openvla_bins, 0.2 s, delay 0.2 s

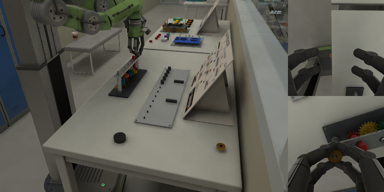R -41 -240 1294, 2 87 49, -54 42 -73, 0, tips 19 -5 147, 18 6 146, -18 3 145, -18 -9 144. L -57 -445 1556, 2 87 49, 95 13 -28, 59, tips 18 38 138, 18 -37 138, -18 -38 138, -18 38 138. Base. Camera 544, -3 -87 -49

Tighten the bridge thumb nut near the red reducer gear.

128 128 128 130 197 167 0 128 128 128 128 128 128 128 128 128 128 128 128 128 128 128 128 128 128 119 128 128 128 128 128 128 128 128 128 128 128 128 128 128 128
